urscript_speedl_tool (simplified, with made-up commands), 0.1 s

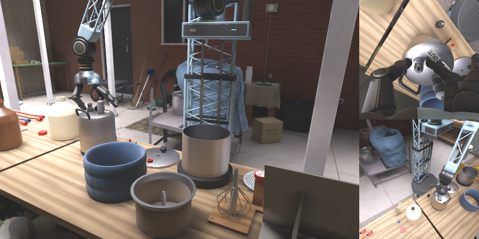R -432 284 1138, 0 100 0, 98 0 20, 34, tips 0 -30 175, 30 123 158, 0 27 177, -30 123 158. Camera 507, 0 29 96, 100 -1 0

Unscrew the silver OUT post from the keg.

speedl(in_tool([0.000, -0.001, 0.005, 0.00, 0.00, 0.00]), a=5)
rq_move(192)
set_thumb([0.000, -0.013, -0.006])
set_index([0.000, 0.000, 0.000])
set_middle([0.000, 0.000, 0.000])
set_ring([0.000, 0.000, 0.000])
